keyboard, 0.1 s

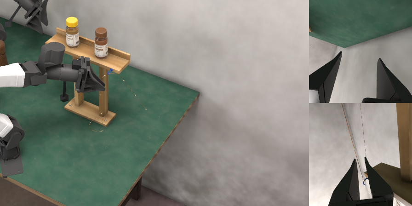R -103 1104 1322, 97 19 13, -12 -4 99, 18. L -385 1196 1800, 76 63 -14, 10 10 99, 75. Camera 1329, 5 66 75, 100 -7 0

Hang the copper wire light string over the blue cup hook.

-
